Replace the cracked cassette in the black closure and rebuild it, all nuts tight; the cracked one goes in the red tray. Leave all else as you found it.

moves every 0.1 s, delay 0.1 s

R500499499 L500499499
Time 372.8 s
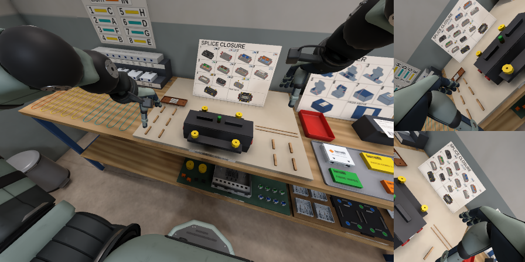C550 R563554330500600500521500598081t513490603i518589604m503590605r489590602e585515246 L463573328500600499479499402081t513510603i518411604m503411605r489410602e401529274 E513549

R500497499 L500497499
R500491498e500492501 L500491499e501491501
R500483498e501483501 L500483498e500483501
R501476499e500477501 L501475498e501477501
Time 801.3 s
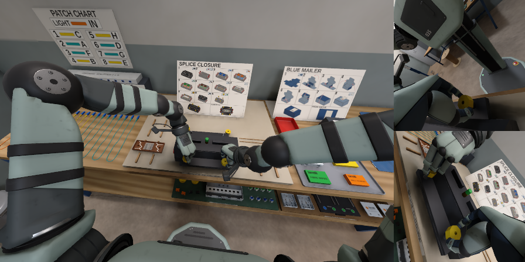C550 R528622312499600499473500596013t513522604i512558605m505538553r491536547e580523271 L488622316500600500456500590013t513479604i512444606m505462553r492464547e437533297 E506549

R500498498501537499500 L500500499500537501500
R500498498501527499500 L501500499501528501500
R500498499500514499500 L501500499501514501500
hold
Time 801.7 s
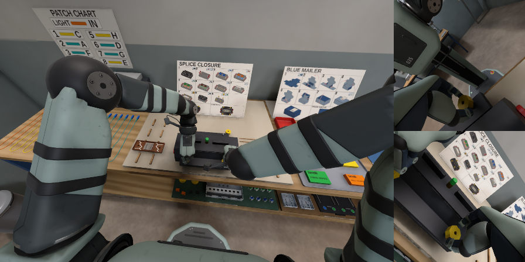C550 R528622312500600501518499598013t513522604i512558606m505538553r491536547e554516270 L488622316500600500501500600013t513479604i512444605m505462553r492464547e456530295 E506549

hold
Rt501508498i502489497 Lt499490498i502512497
R500499498500499500500t500503499i500496499 Lt500497499i501504499
Rt500499500i500501500 Lt500501500i500499500
L501500499500499500500
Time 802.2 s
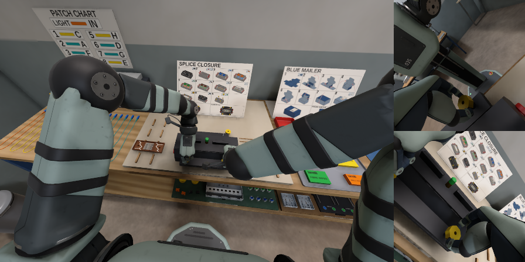C550 R528622312500600500518500598014t513522604i512558606m505538553r491536547e552516270 L488622316500600500501500600014t513480604i512443606m505462553r492464547e457530295 E506549

R501499499t500499500 L500500499t500501500
R501499499500499500500t500499500i500501500 L500500499500499500500i500499500
R500500499500497500500t500497500i500503500 L500499499500497500500t500503500i500497500
R500500499500493500500t500496500i500504500 L500499499500493500500t500504500i500496500
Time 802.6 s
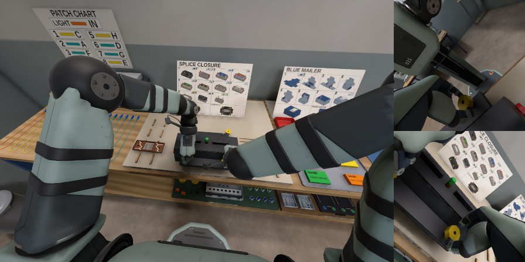C550 R528622312500600500517500599016t513520604i512560606m505538553r491536547e553516270 L488622316500600500500500600017t513481604i512441606m505462553r492464547e457531295 E506549

R500500499500480500500t500497500m500500502r500499502 L500499499500480500500m500500501r500500501
R500500499500466500500i500501500m500500505r500499504e563513504 L499500499500466500500t500501500m500501504r500501504e454509509
R500500499500459500500m500499506r500498505 L499499500500458500500m500502506r500502505
R501500499500457500500m500499506r500499505 L500499500500457500500m500501506r500502506
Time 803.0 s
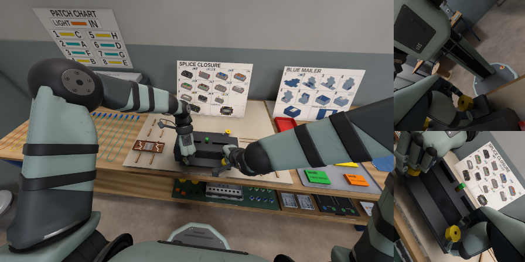C550 R528622312500600500476500597021t513517604i512563606m505537557r491534551e575520271 L488622316500600500458500591021t513484604i512438606m505463557r492465550e440533297 E506549

R501500499500455500500r500499504 L500499500500456500500m500500505r500501505
R500500499500453500500i501499499m500500503r500500503 L499499499500454500500
R499500499500451500500 L499498499500451499500
R499499500500449500500i500499500 L498498499500450499500m500500501r500500501e457508485
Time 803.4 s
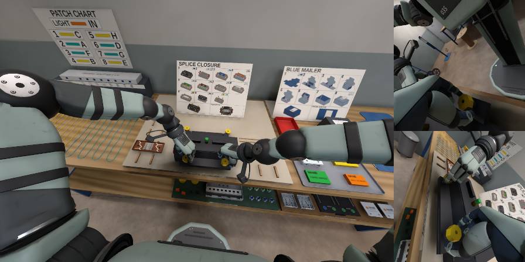C550 R527622312500600499427500568020t513517604i513562605m505536561r491534555e593530269 L487622316499600500416500554021t513484604i512437606m506463561r492466555e424535295 E506549

R499499500500448500500 L498499500500449500500
R499500500500448500500 L499499500500449500500
R500500499500448500500 L500499500501449500500
R501500498500449501500 L500499499501449499500
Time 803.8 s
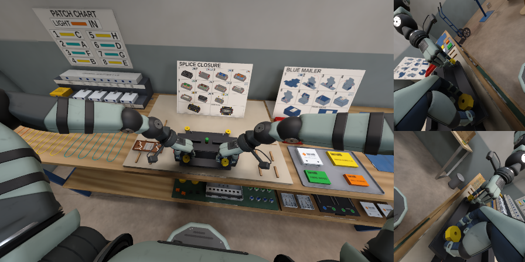C550 R528622313501600500400501501020t513517604i513562605m505536562r491534555e596535272 L487623316500600499401499483021t513484604i512437606m506463562r492466555e411537288 E506549

R500500498500451501500 L500499499501451499500
R500499499500453500500 L500499499500453499500
R500499499500455500500 L501499499500455500500
R500499498500456500500 L502499498500456500500e567471498
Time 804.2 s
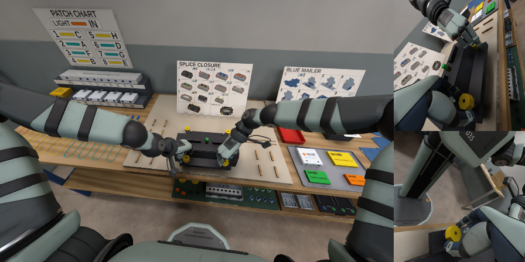C550 R528622313500600500423500436020t513517604i513562605m505536562r491534555e582534281 L487623316500600499435499424021t513484604i512437606m506463562r492466555e418529286 E506549

R500500498500457500500 L502499498500457499500
R500499498500461500500 L501499498500460499500
R499499499500465499500 L500500498500465499500
R499499499500477499500 L501500498500477500500
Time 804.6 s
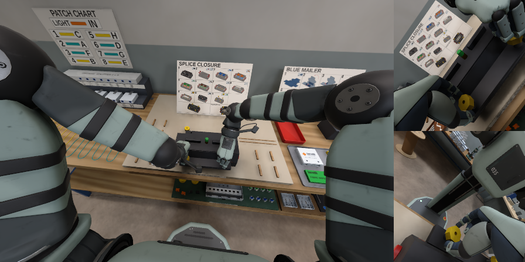C550 R527622312500600500472500404020t513517604i513562605m505536562r491534555e561531286 L487622316500600500489500401021t513484604i512437606m506463562r492466555e445518283 E506549

L500499499500490500500
hold
hold
Ri500498500 Li500503499
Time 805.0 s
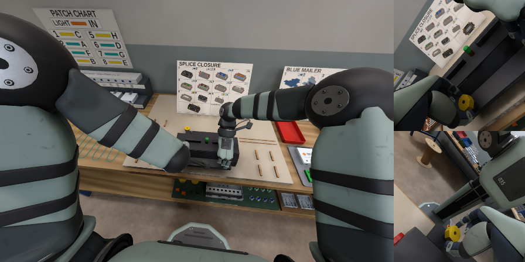C550 R527622313500600500486500401020t513517604i513562605m505536562r491534555e552530286 L487622316500600500503500400021t513484604i512437606m506463562r492466555e455517281 E506549

Rt500504500i500495500 Lt500496500i500506499
Ri500494500 Li500506500
Rt500504500i500494500 L500500499t500496500
R500499499500501500500t500501500 L500500499500501500500t500496500i500499500
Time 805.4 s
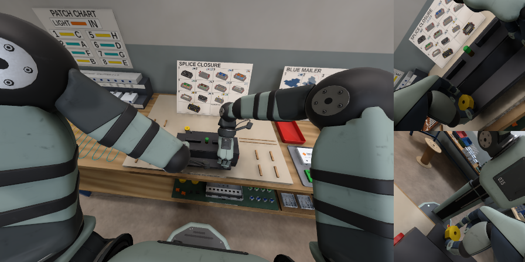C550 R527622313500600500486500401015t513519604i513558606m505536562r491534555e552530286 L487622316500600500503500400016t513481604i512441605m506463562r492466555e455517281 E506549

Rt500504499i501494498
R500500499500503500500t501509498i502489497m500500498r500500498 L500500498500502500500i501507499
R500500499500507500500t501514497i502486496m500500497 L500500499500507500500t501492498i502513497m500500498r500500498
R501500499501520500500r500500498 L500500500500520500500t501487497i502517496m500500497
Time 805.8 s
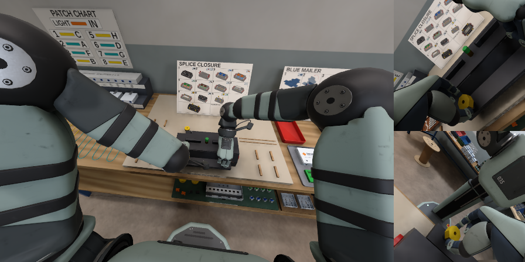C550 R527622313500600500481500402013t513521604i513556605m505537560r491534554e555531286 L487622316500600500498500400013t513479604i513442605m506463561r492466555e453517282 E506549

R500500499501534500500t501514497i501486496m500500497r500500498 L500499499500534500500i502515496r500500497
R500500499500542500500i502486496r500500498e557510496 L499499499501541500500t500487496m500500497
R500500500500543500500t503513497m500500497r500500498 L499499500501543500500r500500498
R501500499500544500500r500500498 L499499500501544500500m500500497r500500498
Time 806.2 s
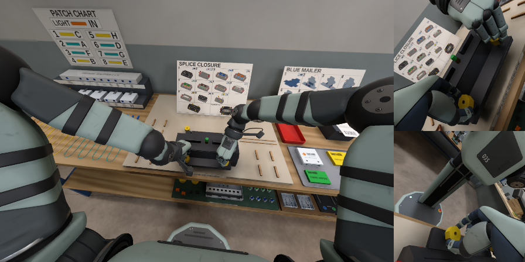C550 R527622313500600500439500421013t512521604i513556605m506537558r491534552e569532285 L487622316500600499454500411012t514478604i512443605m506463558r492466552e434521285 E506549

R501500499500546500500 L499499500500547501500
R501500499500548500500m500500498r500501498 L499500500500549501500i502515496m500500497r500500498
R501500499500550500500 L499500500501551501500
R501500498501551500500 L499499500501552500500m500500498r500500498e496515510
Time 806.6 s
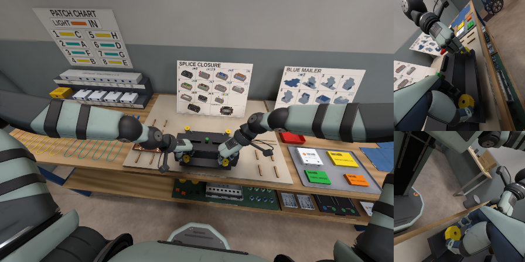C550 R527622313501600500401501486013t512521604i513556605m506537555r491535549e593536276 L488622316500600500405500468012t514478604i512443605m506463554r492466550e410535287 E506549

R501500498501551500500m500501498r500501498 L500500500500552500500
R501500498500551500500e512497485 L500500499500551501500
R501499498500551500500 L500500499500552501500t498488497i503516495m500499499r500499499
R501499498500550500500 L500500499500551501500
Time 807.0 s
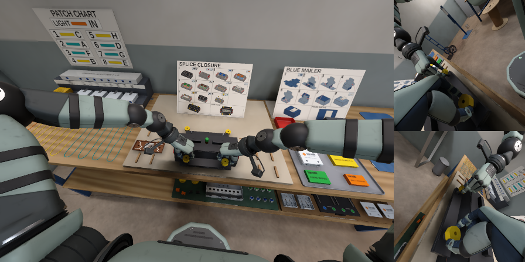C550 R528622313500600500413500549013t512521604i513556605m506538553r491536547e599535270 L488622316501600501405501532012t514478604i512443606m506463553r492466548e414537291 E506549

R500499498500547499500 L500500499500548501500
R500499498501545499500 L500500498500545502500
R500499497501543499500 L499500498500544502500r500499499
R500499497500542499500 L500500498500543501500
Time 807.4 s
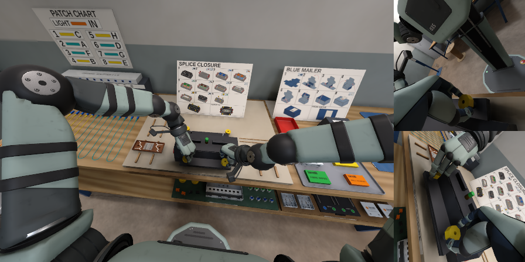C550 R528622313500600500462500593013t513522604i513557606m506538553r491536547e586525270 L488622316501600500446501584013t513478604i513443605m506462553r492465548e432534297 E506549

R500499498500539499500 L500500498500540501500
R500498498500536499500t503512497 L500500498501536501500
R500498498501524499500 L500500498501523501500
L500500499500510501500
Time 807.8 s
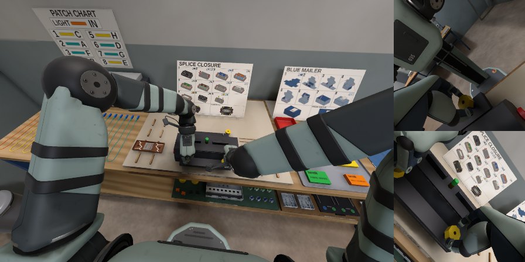C550 R528622312499600500517500599013t513522604i513557606m506538553r491536547e554516271 L488622316501600500500500600013t513479604i513444605m506462553r492464547e456530295 E506549

R500499498500502499500
hold
Rt502511497i501487496 Lt500489497i501513497r500499500
Rt501504499i500494499 Lt500495499i500505499
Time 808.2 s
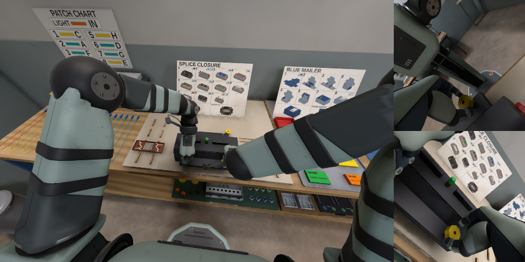C550 R528622312500600500519500598013t514522604i513557606m506538553r491536547e553516271 L487622316500600499502501600013t512479604i513443605m506462553r492464547e457531295 E506549

Rt499500500i501500500 L500500499501499500500t500501500i501500500r500501500
Rt500499500i501501500 Li501500500r500501500
R500499498500499500500t500499500 Lt500501500i501500500
R500499499t500499500i500500499 Lt500501500i500499500
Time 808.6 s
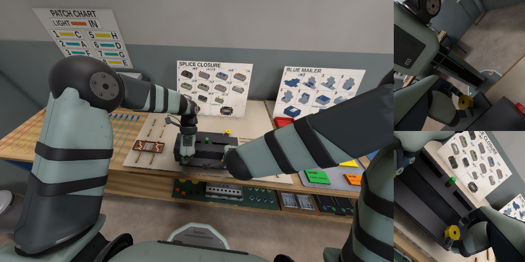C550 R528622312500600500518500598016t513520604i514560606m506538553r491536547e553516271 L488622316500600500501500600016t512480604i513442605m506462553r492465547e457530295 E506549

R500499499500499500500t500497500i500501500 L500500499500499500500t500502500i500498500
R500499499500498500500t500496500i500503500 L500500499500498500500t500503500i500497500
R500499499500495500500i500503500e511503504 L500499498500495500500
R500500499500483500500m500499502r500499502e531506505 L500499499500483500500m500501504r500501503
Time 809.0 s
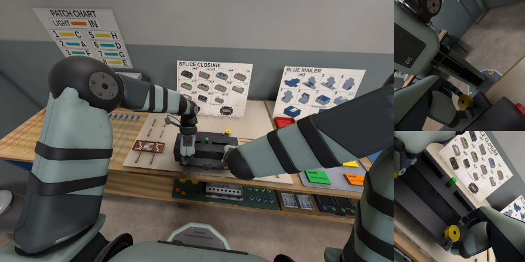C550 R528622312500600500516500599019t513518604i514561606m506538553r491536547e554516270 L488623316500600500499500600019t512482604i513439606m506462553r492465547e457531295 E506549

R500501499500468500500i499501500m500500505r500499504 L500499500500468500500m500500505r500501504
R500501499499460500500t499500500i499500500m500500505r500498505 L499499500500459500500m500500505r500501506e444512507
R500500500500458500500m500500505r500499505 L499499500500457500500m500500505r500501505
R500499499500456500500m500500504r500500504 L499499499500456499500m500501504r500500504
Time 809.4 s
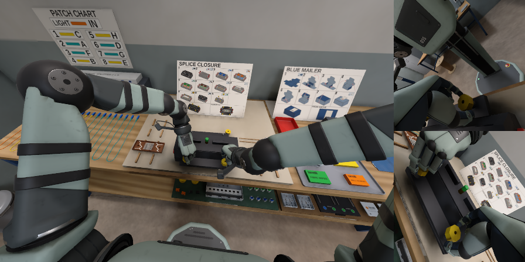C550 R528622312500600499471501596021t513516604i513563606m506537558r491534552e574520271 L488622316500600500454500589020t512483604i513438606m506463558r492466552e441533297 E506549

R500499499500454500500m500499504 L499498499500454499500m499501503
R500500499500452500500 L499498499500452500500
R499500499500450500500r500500501 L499499500500450500500m500500501r500500501
R499500500501449500500 L499499500500450499500i499499500
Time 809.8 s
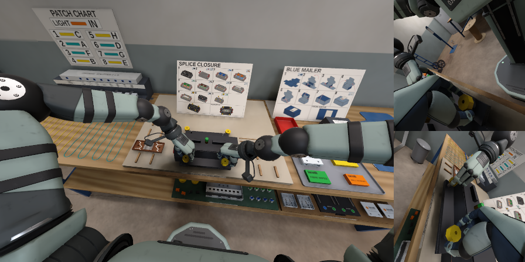C550 R528622312500600499413501550020t512517604i513563606m506536562r491534555e598534269 L487622316499600500405499532020t512483604i513438606m505464562r492466555e416537292 E506549

R500500500501449500500 L499499500500449499500
R500500499500449500500 L499499499500449500500
R499499499499449500500 L500499499500449500500e499492493
R500499499499451500500 L500499499501450499500
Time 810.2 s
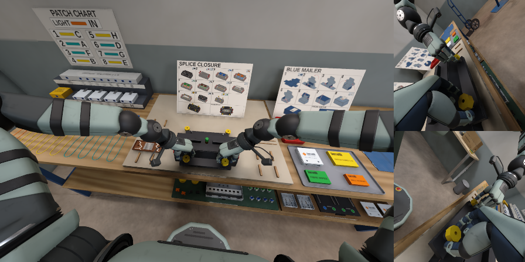C550 R528622313501600500401501488020t512517604i513563606m506536562r491534555e595536274 L487622316499600499405499469020t512483604i512437606m505464562r492466555e410536287 E506549

R500500499500453500500 L500499499501453499500
R500500498500455501500 L501499499501455500500
R500499498500457500500 L502499498500456500500
R500499498500458500500 L502499498500457499500
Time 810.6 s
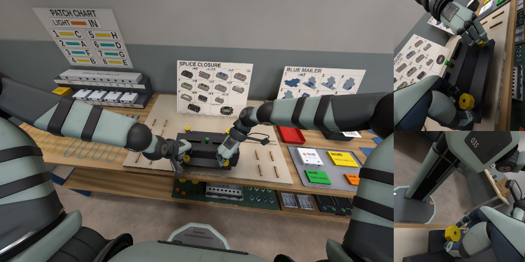C550 R528622313500600500436500423020t512517604i513563606m506536562r491534555e574533284 L487622316499600500452499412020t512483604i512437606m505464562r492466555e429523286 E506549

R500499498500461500500 L501499498500460499500
R500499499500464500500 L501500498500463499500
R499499499500475500500 L501500499500474499500
R499500499500488500500 L500500499500487500500
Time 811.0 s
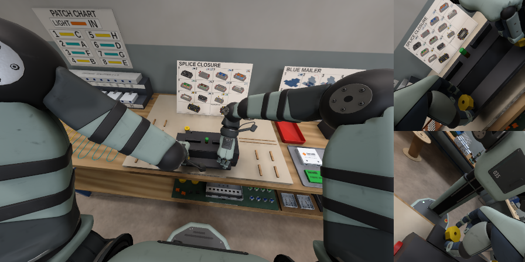C550 R527622313500600500477500403020t512517604i513563606m506536562r491534555e558531286 L487622316500600500497500400020t512483604i512437606m505464562r492466555e450518282 E506549

hold
L500499499
Ri500499500 Li500502500
Rt500504500i500495500 Lt500497500i500505500
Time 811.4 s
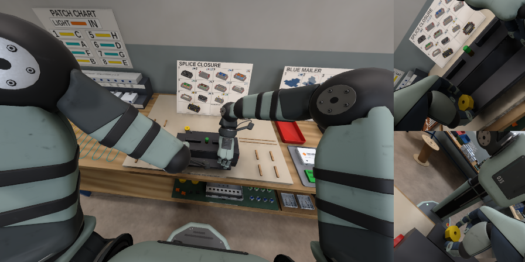C550 R527622313500600500483500402020t512517604i513563606m506536562r491534555e554531286 L487622316500600500504500400020t512483604i512437606m505464562r492466555e455517281 E506549

Rt500505500i500494500 Lt500495500i500506500
R500499499500501499500i500494500 L500500499500501500500i500506500
Rt500504500i500494500 Lt500496500i500501499
R500499499500501500500i500495499 Lt501500500i500504499
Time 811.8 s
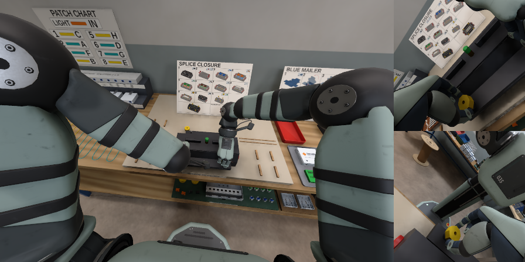C550 R527622313501600500482500402014t512520605i513558606m506536562r491534555e554531286 L487622316500600500503500400014t512480604i512442606m506464562r492466555e455517281 E506549

Rt501508498i501490497m500501498r500500498 L500500499500501500500t501494499i502509498m500500499r500500499
R500500499500502500500t501513496i502486495m500500497 L500500499500502500500t501489497i502514496m500500497r500500497
R500500499500504500500t501514496i502486495r500500498 L500499499500503500500t501486497i502516496
R500499499501514500500t501515496i502485495m500500497r500500498 L500499499500514500500m500500497
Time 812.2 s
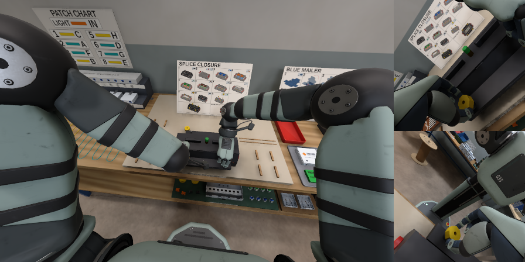C550 R527622312500600500480500402013t512521604i512556605m506536560r491534554e555531286 L487622316500600500501500400013t513479604i513443605m506464560r492466554e454517281 E506549

R500499499501529500500i502485496r500500498e541506500 L500499499500530500500m500500497r500500498e449510515
R500499499500539500500m500500497r500500498 L499499499501540500500r500500498
R500499499500542500500t503514496r500500498 L499499500501542500500m500500497r500500498
R500500499500543500500 L499499500501543500500
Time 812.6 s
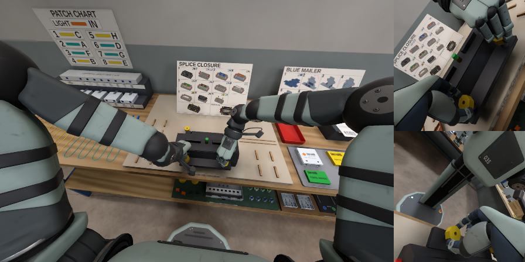C550 R527622312500600500441500419013t511521604i512556605m506537557r491534551e569533285 L487623316500600500459500409013t513479605i512444605m506464557r492466551e437521285 E506549

R500499499500545500500m500500497r500501498 L499499500500545501500t499487496m500500497r500500498
R501499499500547500500 L499500500500548501500e454533501
R501500499500549500500 L499500500500550500500
R501499499500550500500m500501499r500501498 L499499500500551500500m500499499r500499498
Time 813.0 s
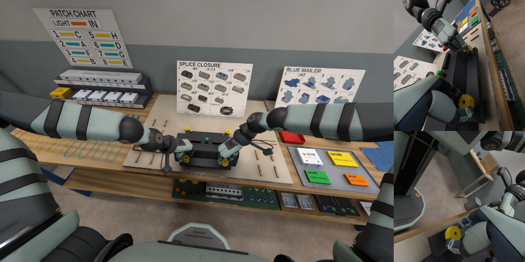C550 R527622313500600500404500473013t512522604i512556605m506536554r491535549e589536279 L488623316500600500412500453012t514479604i512444606m506464554r492466549e412533287 E506549

R501499499500550500500 L499500500500552501500
R501499498500550500500e515498484 L500500499500552501500
R501499498501550500500 L500500499500552501500
R501499498501550499500 L500500499500551501500t498488497r499499499
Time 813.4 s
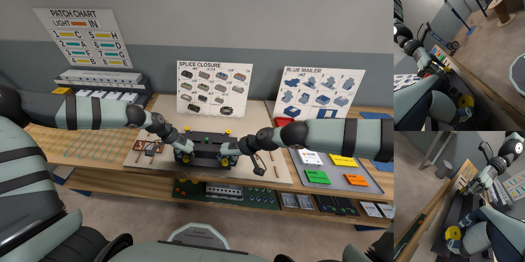C550 R528622313500600500410500544013t512522604i512557605m506537553r491536547e599536270 L488623316500600500403500525013t514478604i512443606m506463553r492465547e413538290 E506549

R501499498500548499500 L499500499500549501500
R500499498500545499500 L499500499500547501500
R500499498500543499500 L500500499500545501500
R500498498500543499500 L500500498500544501500
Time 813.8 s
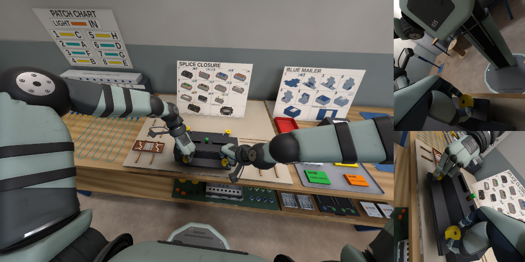C550 R528622312499600500464500593013t513522604i512557606m506537553r491536547e582524271 L488623316501600500448500585013t514478604i512443606m506463553r491464547e435534297 E506549

R500498498500541499500e427478504 L500500498500541501500
R500498498501537499500 L500500498501537502500
R500498498501528499500 L501500498501529502500
R500498498500515499500 L501500498500516501500
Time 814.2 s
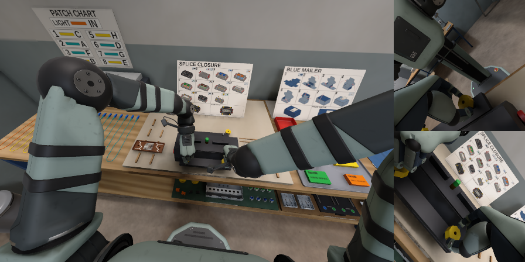C550 R528622312499600500511500599013t513522604i512557606m506537553r491536547e561518272 L488622316501600500493500600013t513478604i512443606m506463553r491464547e451531296 E506549

L500500499500505501500
L500500499t498488496i503515495
hold
Rt500507499i501491498 Lt499493498i502509498
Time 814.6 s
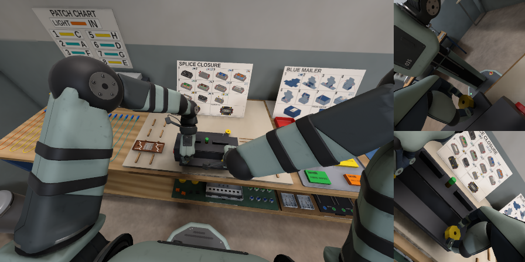C550 R528622312499600500519500598013t513522604i512557606m506537553r491536547e554517271 L488622316500600500502500600013t513479604i513444605m506463553r491464547e457531295 E506549

Rt500501500i500499500 Lt500499500i499501500
Rt500499500i500501500 Lt501500500i499499500
Lt501501500
R501499499500499500500t500499500i500500499 L500500499500499500500i500499500
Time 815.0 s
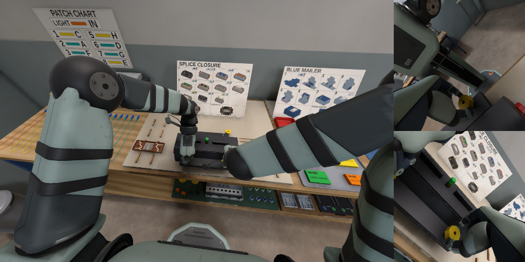C550 R528622312500600500519500598015t513521604i512559606m506537553r491536547e555517271 L488622316500600500501500600015t513480604i512442606m506463553r491464547e457531295 E506549

Rt500499500i500500499 Lt500501500i500499500
R500500499500498500500t500496500i500504500 L500500499500498500500t500504500i500495500
R500500498500497499500t500496500 L500499498500497500500i500495500m500501504r500501504
R500500498500489499500t500497500m500500502r500499502 L500499498500489500500i501497500m500500505
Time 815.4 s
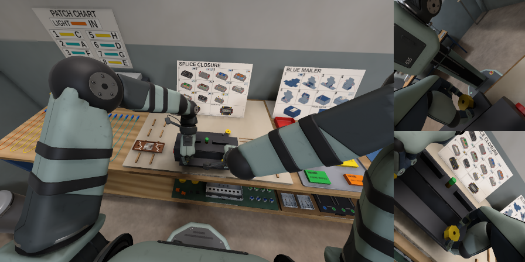C550 R528622312500600500516500599020t513518604i512562606m506537553r491536547e555517271 L488623316500600500498500600020t513483604i512437606m506463554r491464547e456531295 E506549

R500500499500474500500t500499500m500500505r500499504 L500499499500474500500m500500505r501501504
R500500499499462501500i501500500r500499504 L500499500500462500500i500501500m500500505r501501505
R501500500500458500500m499500505r500499505 L500499500500457500500m500500504
R501500500500457500500m499500504 L500499500500457500500r500501504
